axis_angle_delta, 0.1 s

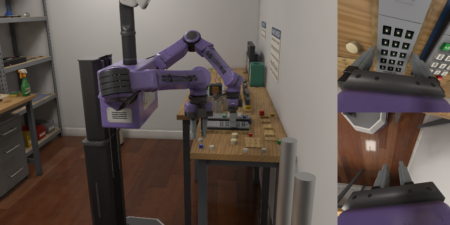R 380 -246 142, 0 0 -100, 92 38 0, 28. L 496 222 44, 1 0 -100, -3 100 0, 94. Base. Camera 524 -1441 589, -20 94 -29, 98 20 -3

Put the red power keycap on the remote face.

right position: 0.0 0.0 0.0
left position: 0.3 -0.3 2.2; rotation: -0.22 0.97 -0.09 0.1
base: 0.0 0.0 0.0
